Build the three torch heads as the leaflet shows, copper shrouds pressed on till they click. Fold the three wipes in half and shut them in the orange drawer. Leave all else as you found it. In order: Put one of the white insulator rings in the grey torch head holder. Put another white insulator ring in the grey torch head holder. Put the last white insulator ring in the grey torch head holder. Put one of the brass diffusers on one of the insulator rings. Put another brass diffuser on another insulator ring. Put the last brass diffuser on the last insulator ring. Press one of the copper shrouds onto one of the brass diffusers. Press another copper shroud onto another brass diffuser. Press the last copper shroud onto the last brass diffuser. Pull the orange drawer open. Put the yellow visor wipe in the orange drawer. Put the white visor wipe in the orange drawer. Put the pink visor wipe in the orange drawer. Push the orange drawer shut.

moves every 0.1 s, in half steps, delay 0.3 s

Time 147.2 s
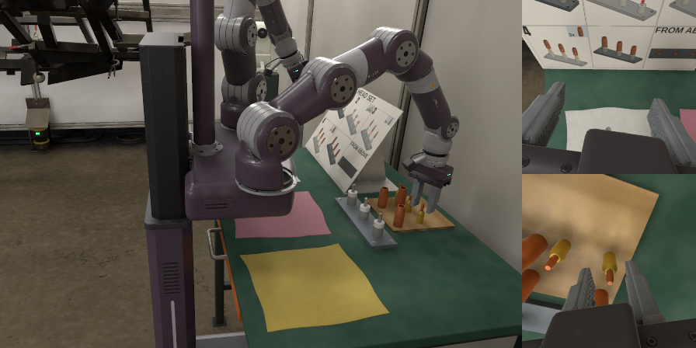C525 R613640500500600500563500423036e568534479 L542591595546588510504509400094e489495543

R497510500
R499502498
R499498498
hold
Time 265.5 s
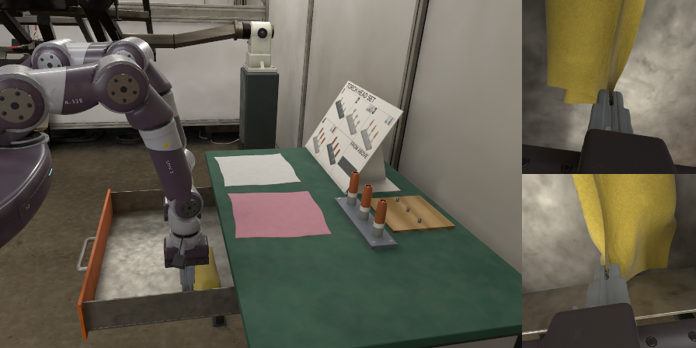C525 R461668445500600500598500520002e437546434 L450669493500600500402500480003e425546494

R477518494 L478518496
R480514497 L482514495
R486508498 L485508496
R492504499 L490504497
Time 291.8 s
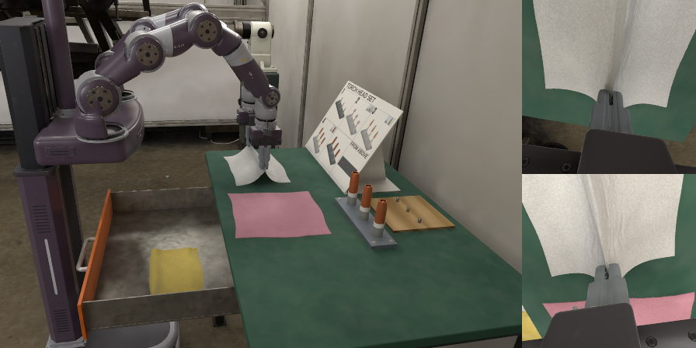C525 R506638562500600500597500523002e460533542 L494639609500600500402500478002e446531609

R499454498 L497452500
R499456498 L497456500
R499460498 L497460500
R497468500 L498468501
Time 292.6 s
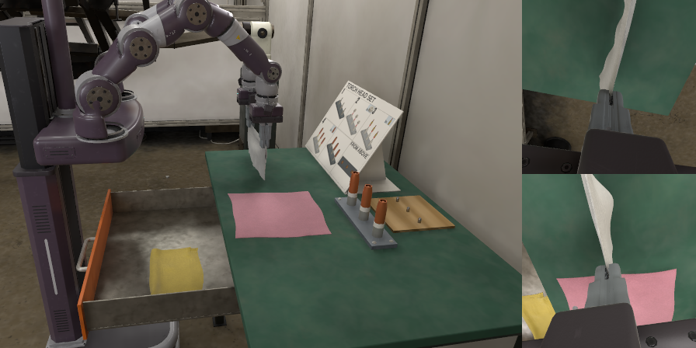C525 R506620562500600500597500523002e454523539 L494621609500600500402500478002e439521609

hold
hold
hold
hold
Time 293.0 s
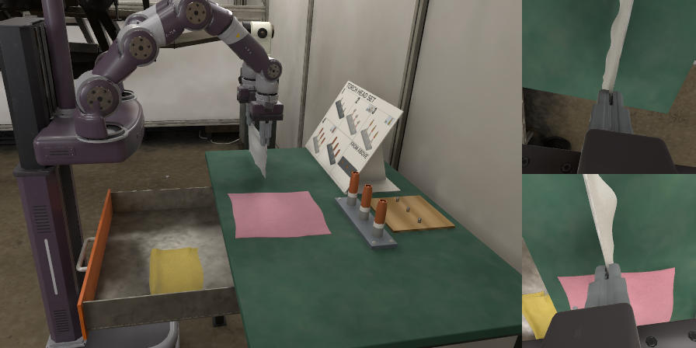C525 R506619562500600500597500523002e454522539 L494620609500600500402500478002e439520609

hold
B499499500
B494494500
B486486500
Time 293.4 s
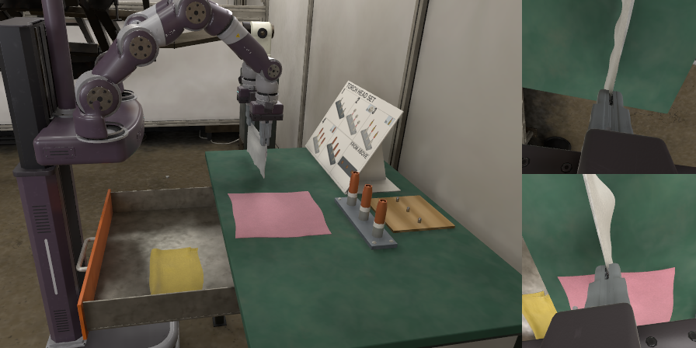C525 R506619562500600500597500523002e454522539 L494620609500600500402500478002e439520609

B476477501
L493494490 B468469501
B461462501
R497498495 B457458501
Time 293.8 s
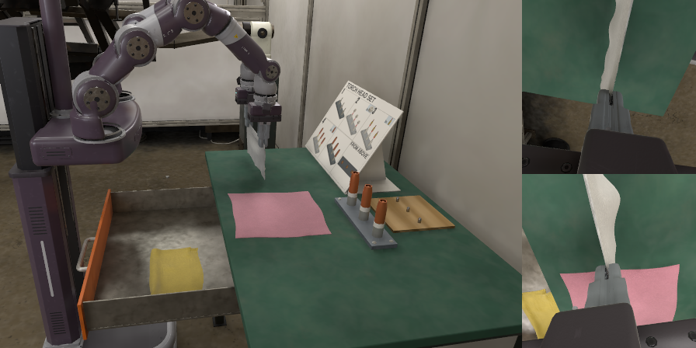C525 R504620558500600499597501523002e451522536 L492621606499600499402499478002e436520606

B454455501
B453454501
B454455501
B458459501
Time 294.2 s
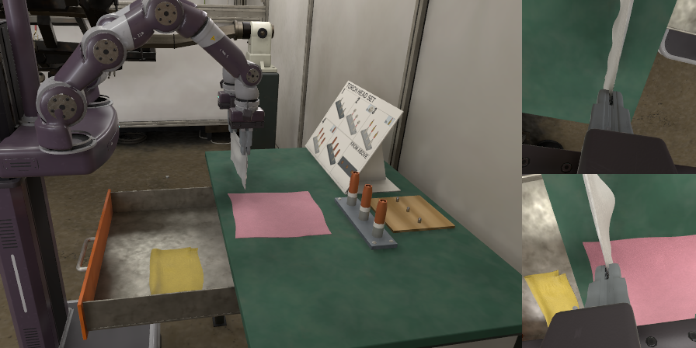C525 R489619538500600500597500523002e439522519 L477620586500600500402500478002e424520589

B462463501
B469470501
L501500504500498500500 B477478500
B486487500
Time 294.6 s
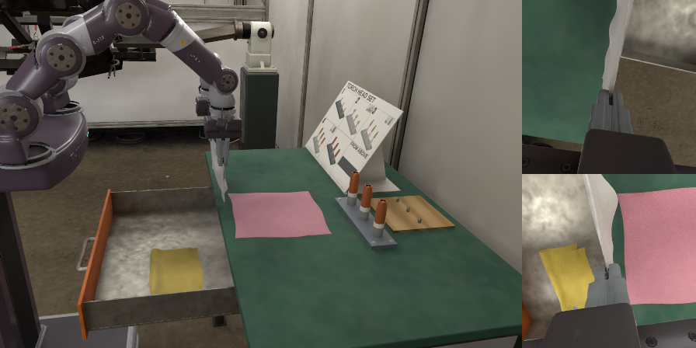C525 R475619517500600500597500523002e424522497 L462620564500600500403500478002e409520567

hold
hold
hold
hold
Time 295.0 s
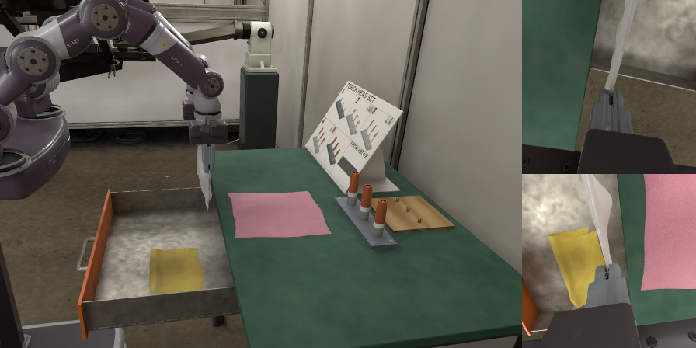C525 R468619507500600500597500523002e416522485 L455620555500600500403500477002e401521555

hold
hold
hold
hold
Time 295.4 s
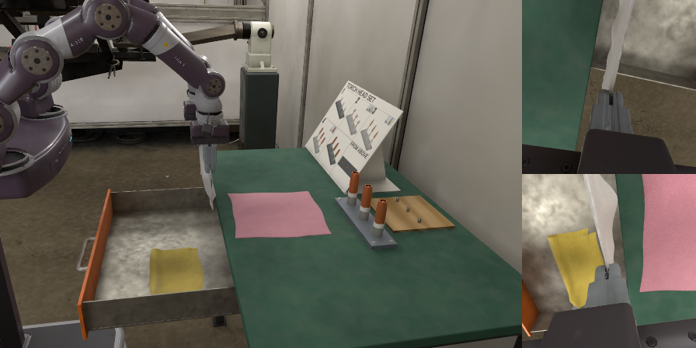C525 R468619508500600500597500524002e416522485 L456621556500600500403500477002e400520555

hold
hold
hold
hold
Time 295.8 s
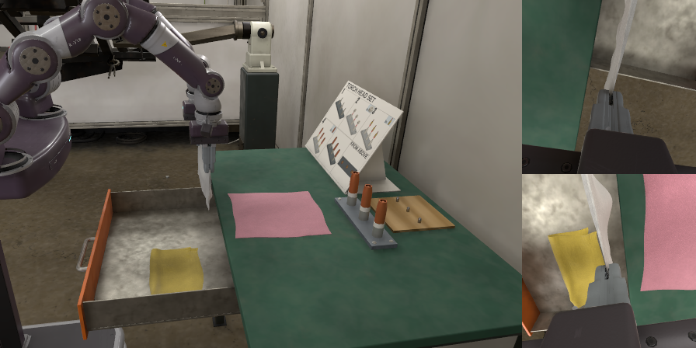C525 R468619508500600500597500524002e416522485 L456620555500600500403500477002e400520555

L497498500
hold
hold
hold
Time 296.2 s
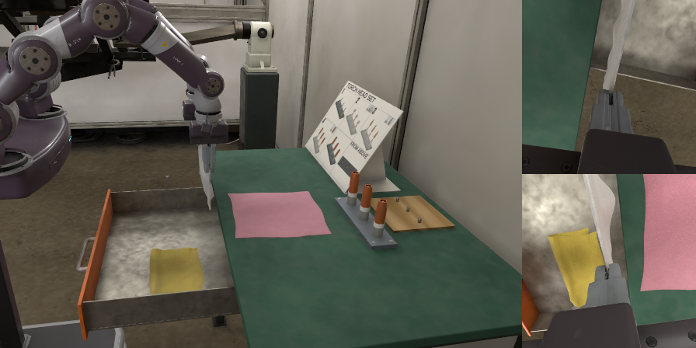C525 R468619508500600500597500524002e416522485 L456620555500600500403500477002e400520555

hold
hold
R497506500 L499506498
R497516500 L499516498
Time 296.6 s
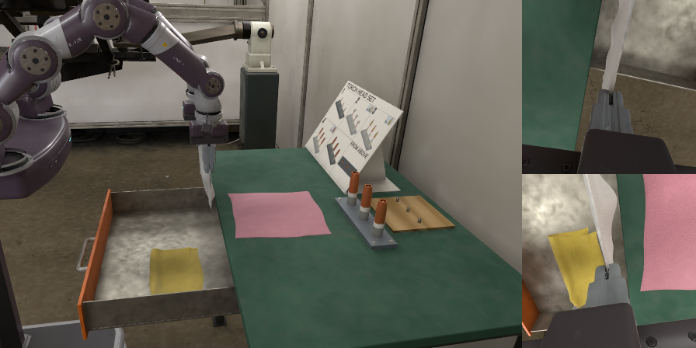C525 R468619508500600500597500524002e416522485 L456620555500600500403500477002e400520555

R498528497500502500500 L499528498500502500500
R498538497 L502540499
R498548497500504500500 L502548499500504497500
R498554497 L500552497500504497500
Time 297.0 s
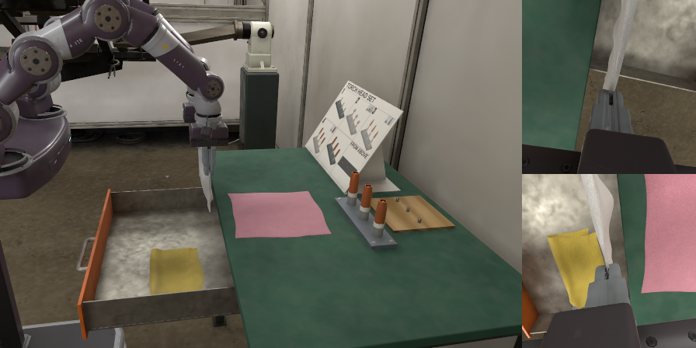C525 R468622508500600500597500523002e416523485 L456623555500600500403500477002e401521555

R499554496502504499500 L500552497
R498554497 L500554497500502500500
R499552498 L502554499
R499554498499500498500 L499554498
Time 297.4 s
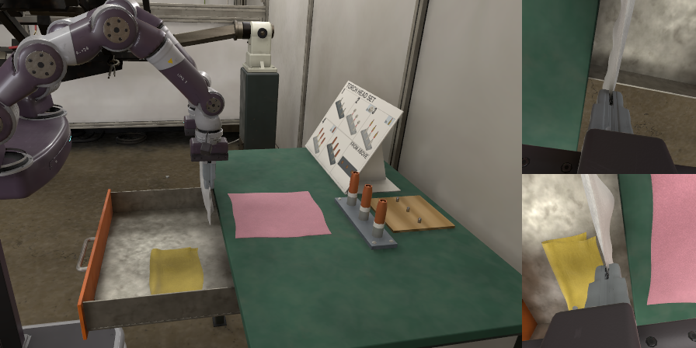C525 R468631507499600500598501521002e420528487 L456632555500600500402500479002e405527555

R497548500 L497546500
R497540500 L497538500
R494530499 L494530499
R490526497 L492526499
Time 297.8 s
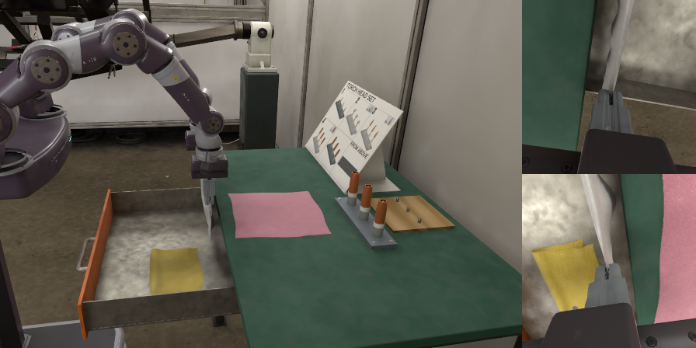C525 R468644507500600500598500520002e424535488 L457645555500600500402500480002e409535555

R486524498 L486524498
R482524495 L482524495
R478524496 L479524495
R475522496 L477524494
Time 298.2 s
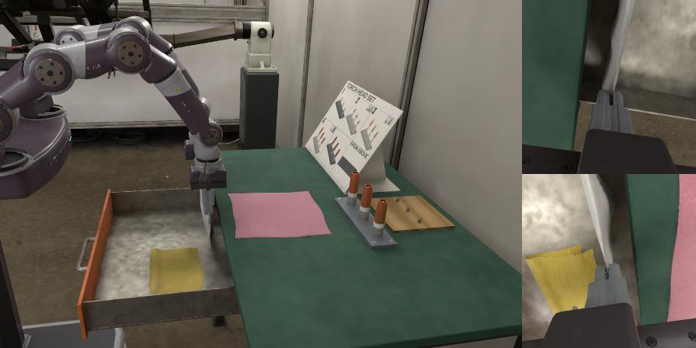C525 R467651507500600500598500520002e425540489 L456652555500600500402500480002e412539555

R472524495 L472526495
R472524495 L471526493
R469526495 L471526493
R468526493 L468526493
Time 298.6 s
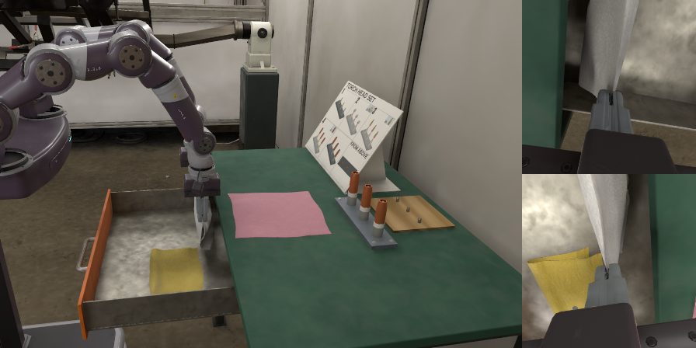C525 R463657506500600500598500520002e426542489 L451658554500600500402500480002e412542554

R468526493 L468526493499502498500
R468526493 L468526493
R468526493 L471526493
R468526493 L468526493
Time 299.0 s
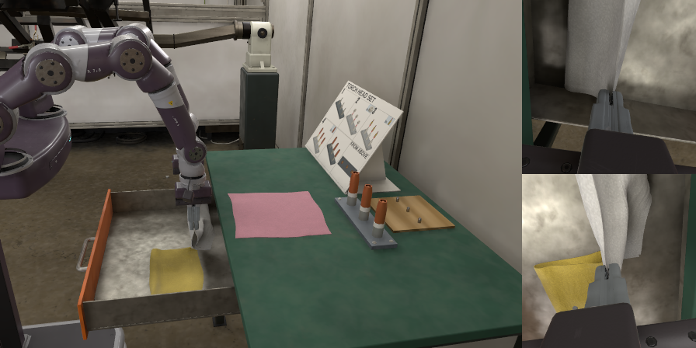C525 R457663505500600500598500520002e425544490 L445664552500600500402500480002e412544554

R469526495 L468526493
R469524495 L471524493
R472522495 L474522494
R477520494 L477520494
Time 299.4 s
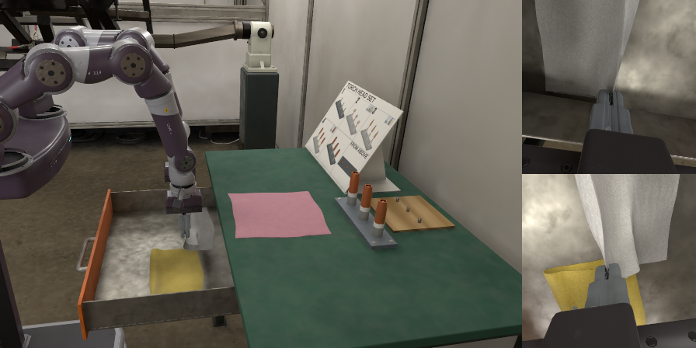C525 R450668504500600500598500520002e425547491 L439670551500600500402500480002e413546553

R479518495 L479518495
R482514495 L482516495
R489508498
hold
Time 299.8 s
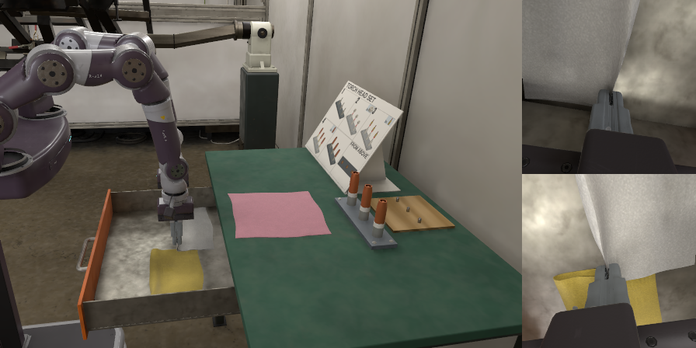C525 R445674502500600500598500520002e425550492 L434674550500600500402500480002e413549552

hold
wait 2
R496498498500500500512 L494500499500500500512
R492498499500500500522 L492500499500500500522
R486498498 L486498498
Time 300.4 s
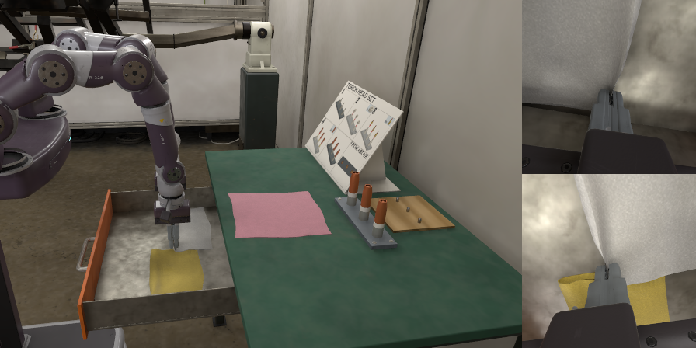C525 R444675502500600500598500520002e425551493 L432676550500600500402500480002e413551551

R483498497 L482498495
R478496496 L477496494
R475494496 L475494496
R475490496 L475490496
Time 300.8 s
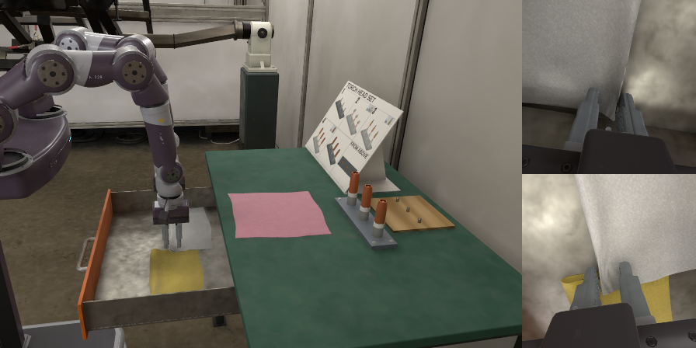C525 R442675502500600500598500520024e425551493 L431676550500600500402500480024e413551551

R477484494 L477486494
R482474495 L482474495
R489464498500500500510 L489464498500500500510
R498450501 L500450500
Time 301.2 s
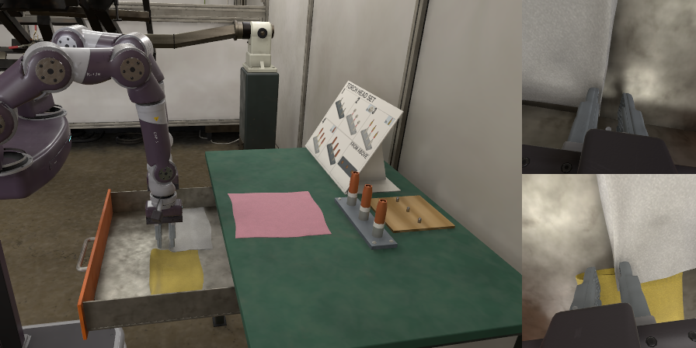C525 R438674501500600500598500520024e423549494 L426675549500600500402500480024e412549550

R510440503500500500507 L508438501500500500516
R520432503 L518430505
R522430504 L522430504
R521436502 L521438505
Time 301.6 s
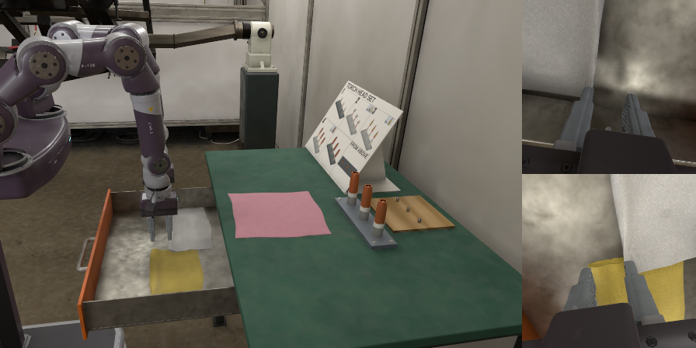C525 R435667501500600500598500520034e421542493 L424668548501600500402501480034e409542550

R518446502 L518446505
R508470501 L510468503
hold
R500498500
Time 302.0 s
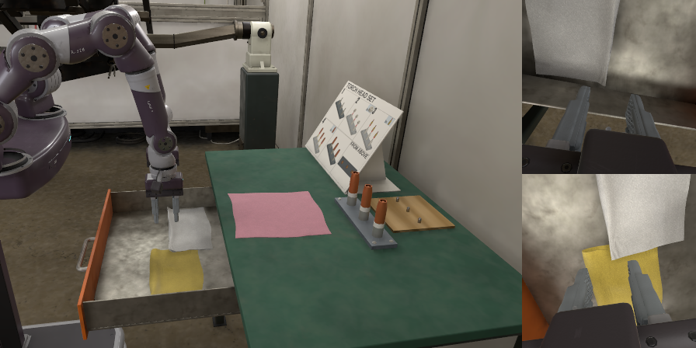C525 R440653501501600500598499520041e417531490 L428654549501600500402501481042e404531551

hold
hold
hold
R511490502500502500500 L513488501
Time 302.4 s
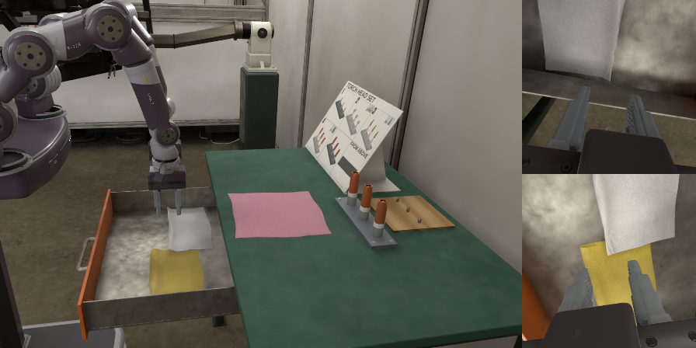C525 R441649502500600500598500520041e416528489 L430650549501600500402501481042e403528551

R527480503 L532478504
R542468505500504500500 L549468507501502502500
R552462505500504500500 L560462509501504502500
R557458504500504500500 L567456509500504500500
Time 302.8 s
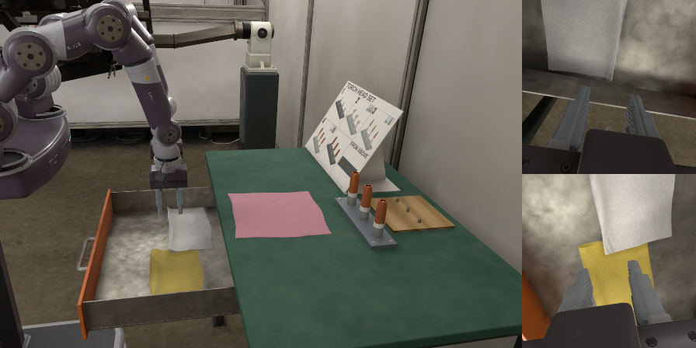C525 R443648502500600500598500519041e416528488 L432649550501600500402501481042e403528551

R558458506500504500500 L567456509502504499500
R558456506500504500500 L566456510502504499500
R555460505500504500500 L563458510500504500500
R544468503500504500500 L549466507
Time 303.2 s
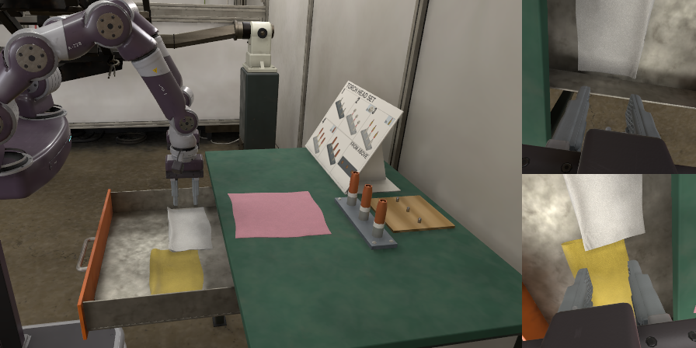C525 R454640503500600500599500517041e417527486 L445641551500600500401500483042e404527553

R531476503 L535476505500502500500
R516486501 L517488503
hold
L497498500
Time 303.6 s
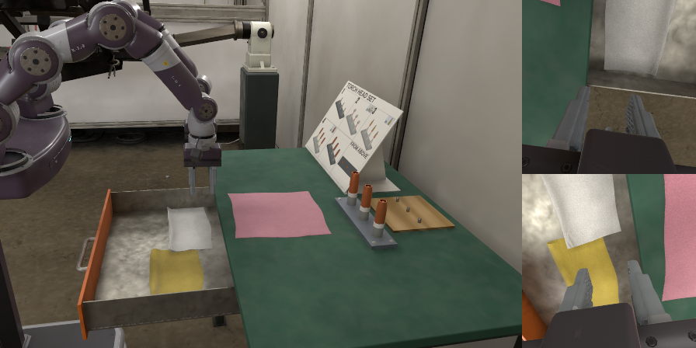C525 R465633504499600500599501514041e419527485 L457634553499600500401499485042e406528554

hold
hold
hold
B503498500
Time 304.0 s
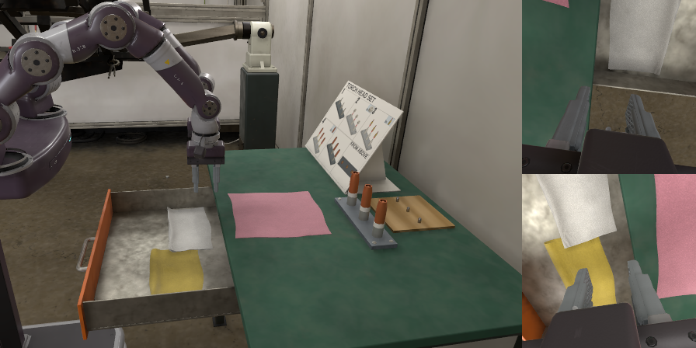C525 R466632504500600500599500514041e419527485 L459633553500600500401500486042e406529554

B511493500
B522486500
B534479500
B544473500
B550469500
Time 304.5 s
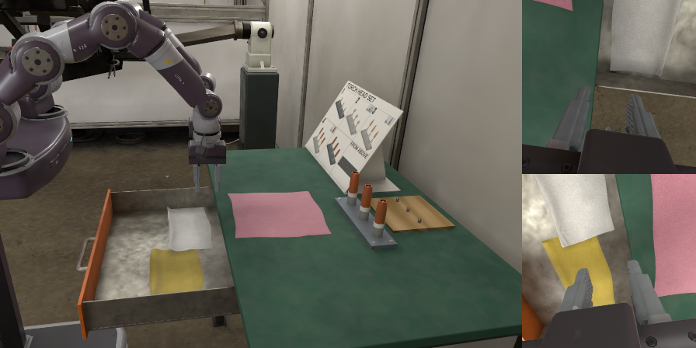C525 R469631503500600500599500514041e421527484 L461632552500600500401500486042e408529553

B553467501
B553466501
B551468500
B544472500
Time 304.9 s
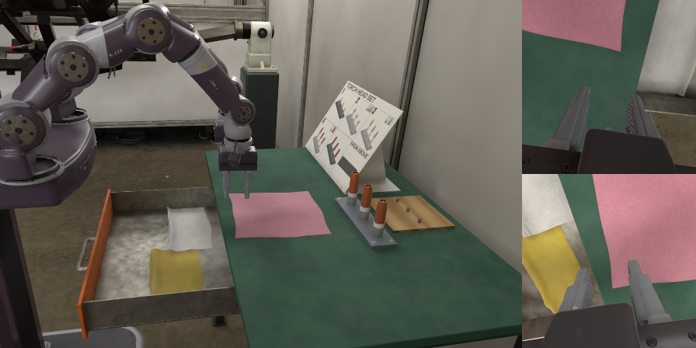C525 R490632495500600500599500514041e440527477 L483633544499600500401499486042e427529546

B537477500
B526484500
B515491500
hold
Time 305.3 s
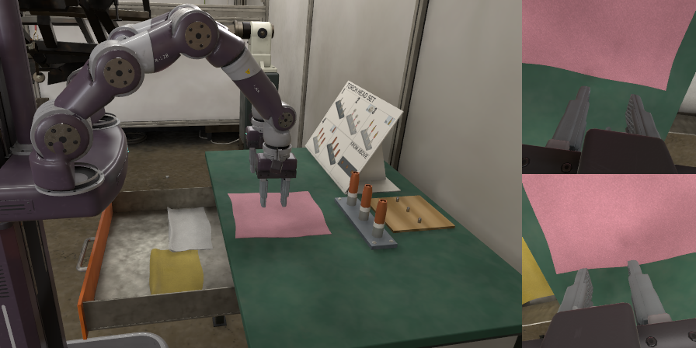C525 R513632487499600500599501514041e463527468 L505633535499600500401499486042e450529537

hold
hold
hold
hold
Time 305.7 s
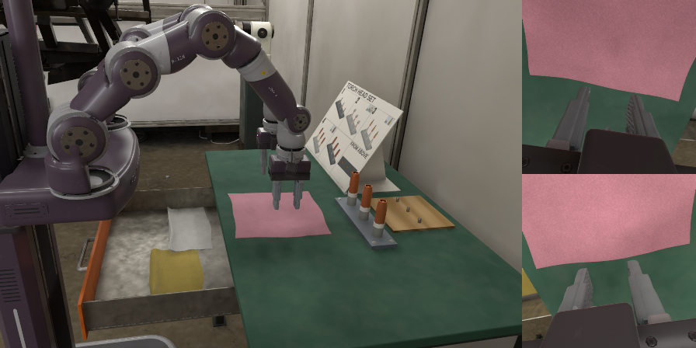C525 R519632485500600500599500514041e471527465 L511633533500600500401500486042e458528534

L502500499
hold
hold
hold
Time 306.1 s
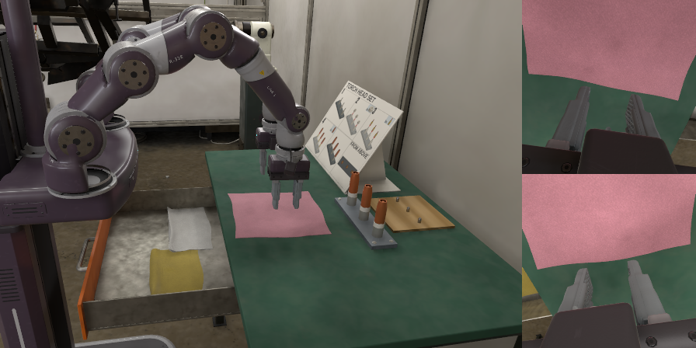C525 R519632485500600500599500514041e471527465 L511633534499600500401499486042e458529534

hold
R500512500 L500512500
R498526501 L500526500
R497542500 L499542498
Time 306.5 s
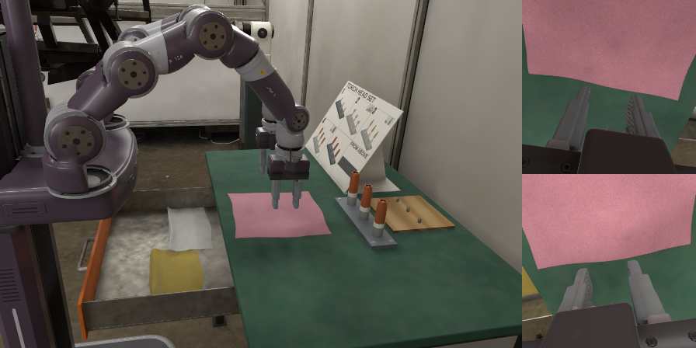C525 R518632485500600500599500514041e471527465 L511633534500600500401500486042e458529534

R498550501 L500552497
R498556501 L499556498499502498500
R498554501 L500556500
R497542500 L498544501
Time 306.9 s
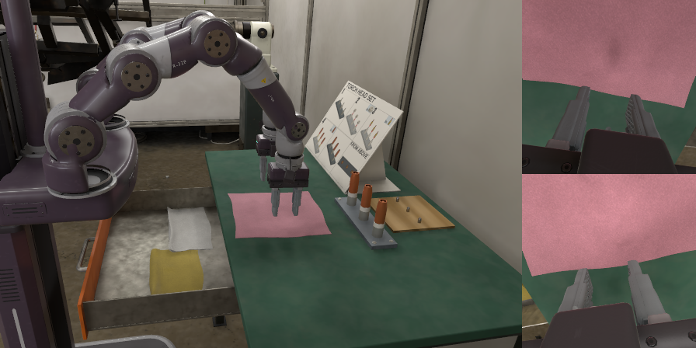C525 R518639485499600500599501514041e473530466 L511640533499600500401499486042e460532534

R497528500 L497528500
R497514500 L497512500
hold
hold
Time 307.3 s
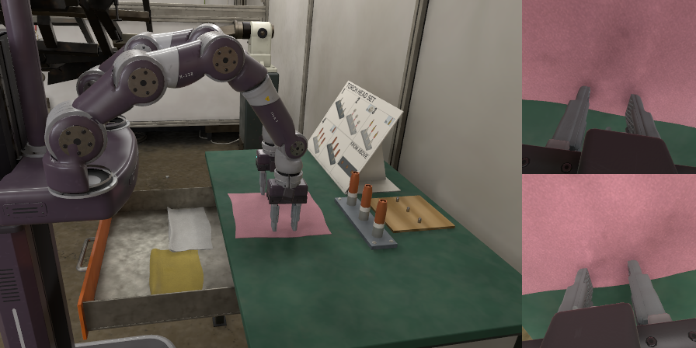C525 R519648485499600500599501514041e477538468 L511650534500600500401500487042e464540535

hold
R499500498 L499502498
R499504498 L499504498
R497506500 L497506500
R498504501 L497504500
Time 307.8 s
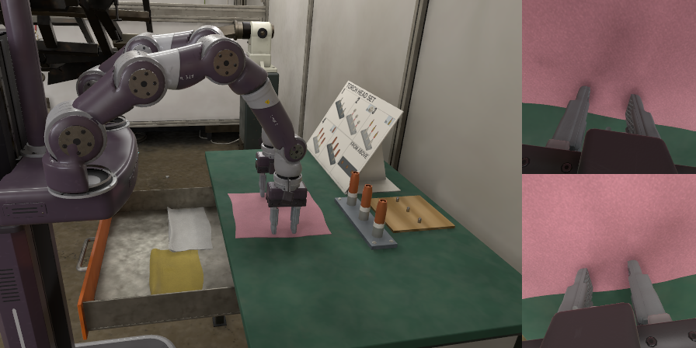C525 R518650485500600500599500514041e477539468 L511651534500600500401500486042e465541535

R498506501 L497506500
hold
hold
hold
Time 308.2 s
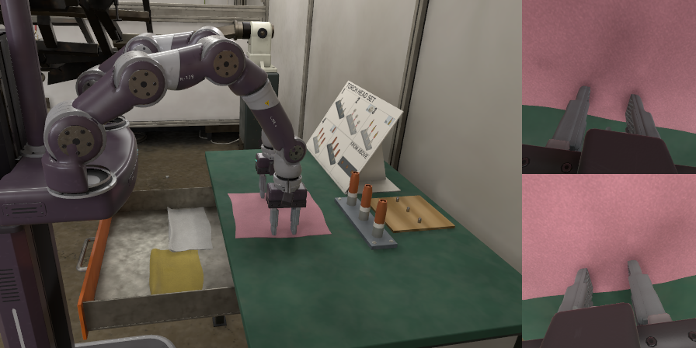C525 R519651485500600500599500514041e478540468 L511652533500600500401500486042e465542534

R497504500
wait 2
L497504500
R498506501500500500500
hold
R497504500
R497504500500500500492 L498504501501500502492
hold
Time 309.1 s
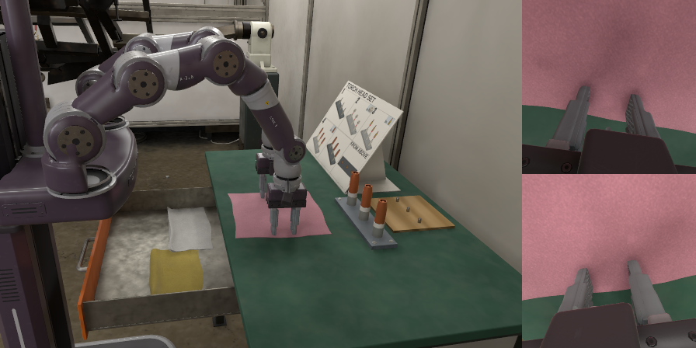C525 R519651485501600500599500514041e478540468 L511652533500600500401500486042e465542534

L497506500
hold
R497504500501500502493 L497504500498500501492
R497506500
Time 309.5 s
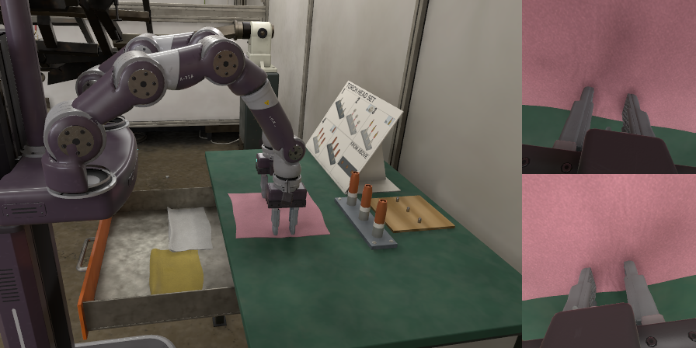C525 R519651485501600500599499514034e477540468 L511652533500600500401500487035e465543534

hold
hold
R497504500500500500493 L497504500500500500493
hold
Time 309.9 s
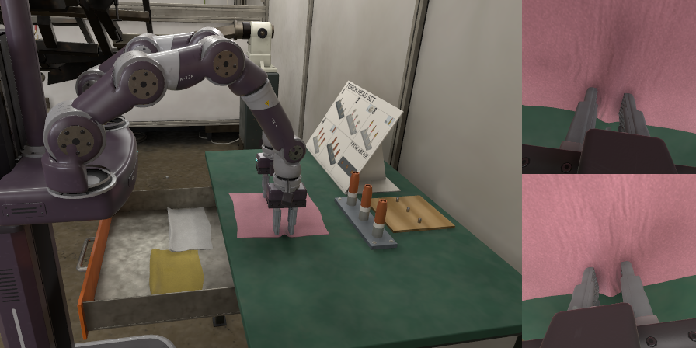C525 R519651485500600500599500514027e478540468 L511652533500600500401500486027e465543534

R497506500
hold
R497504500500500500492 L497506500498500501493
hold
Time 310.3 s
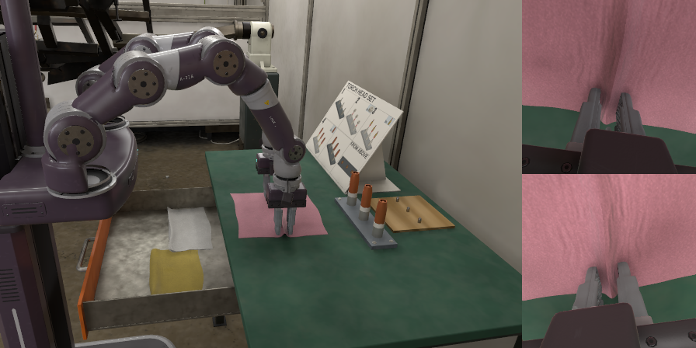C525 R519651485501600500599499514021e477540468 L512652533500600500401500486021e465542534

L497504500
R497506500
R497506500501500502495 L497504500500500500494
hold
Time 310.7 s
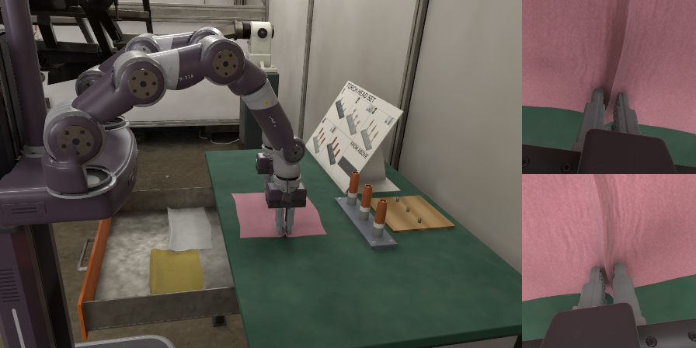C525 R519651485501600500599499514013e477540468 L511652533500600500401500486014e465543534

R497504500
hold
R497506500500500500495 L496506501500500500495
hold
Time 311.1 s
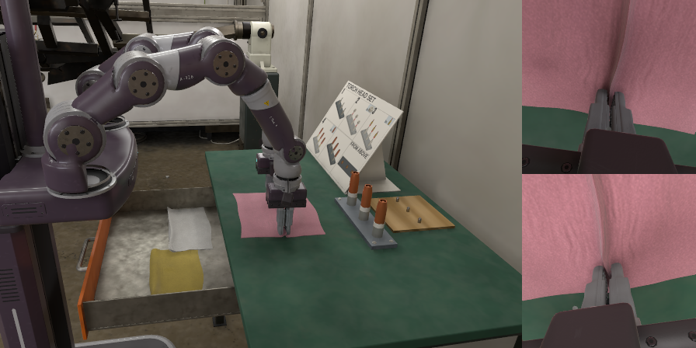C525 R519651485501600500599499514007e478540468 L511652533500600500401500486007e465543534

L497504500
R497504500
hold
hold
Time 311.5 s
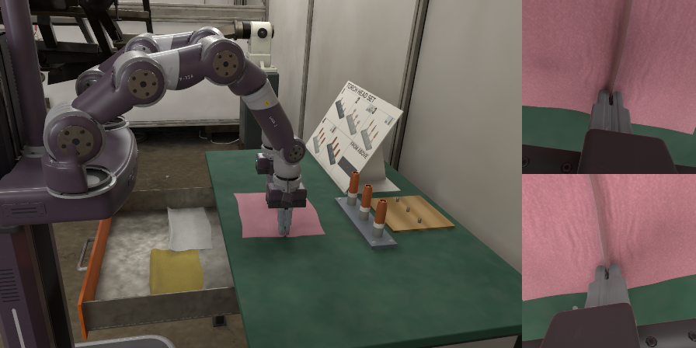C525 R519651485501600500599499514002e478540468 L511652533500600500401500486002e465542534

R497500500 L497500500
R497494500 L497494500
R497486500 L497486500
R497478500 L497478500
R497472500 L496472501
R497468500 L497466500
R499460498 L498462501
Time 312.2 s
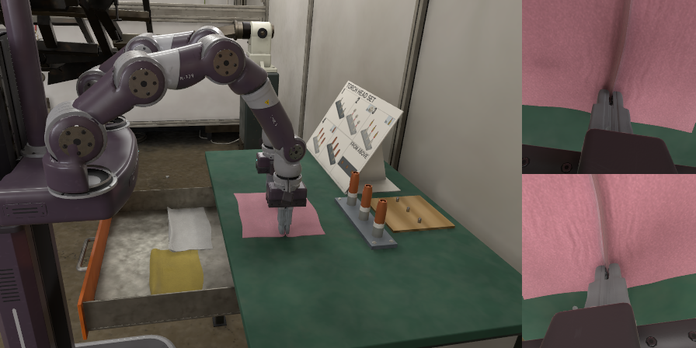C525 R519650485501600500599499514002e477539468 L512651533500600500401500486002e464541534

R499458498 L498458501
R498454501 L498454501
R497454500 L497452500
R499452498 L497452500
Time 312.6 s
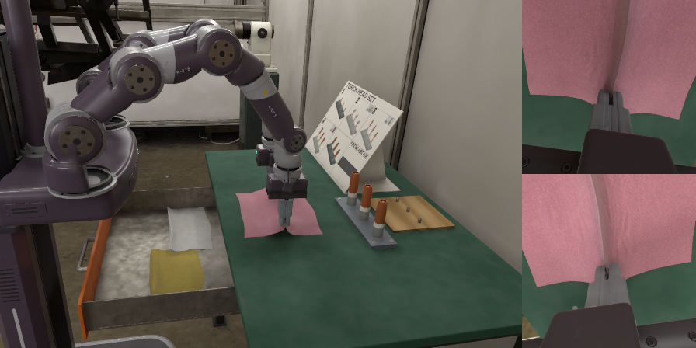C525 R518644485501600500599499514002e475534467 L511645533500600500401500486002e462537534

R499452498 L497452500
R497452500 L497452500
R493452500 L494452499
R486456498 L489454498
